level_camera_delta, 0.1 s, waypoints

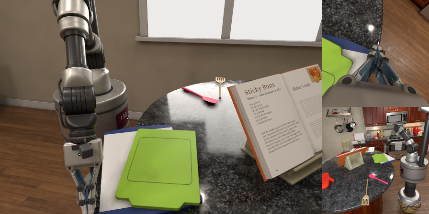R -183 461 378, 9 87 -49, -98 0 -19, 0. Camera 503, -1 45 89, 100 1 0

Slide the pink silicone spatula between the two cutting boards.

R530510500500498501500
